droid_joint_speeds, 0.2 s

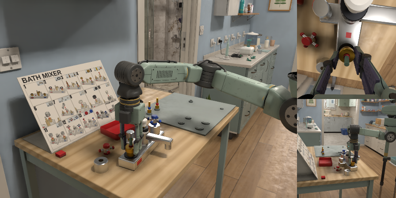R joints 33 96 -81 96 97 -98 -27, 729 145 73, 0 0 -100, -100 -2 0, 37. Torso joints 600. Base. Camera 404 788 495, 35 -87 -34, -93 -38 0

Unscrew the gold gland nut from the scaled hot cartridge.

[-0.02, -0.07, 0.06, -0.03, -0.05, -0.07, -2.02, 0.76, -0.001, 0.000, 0.000, 0.00]
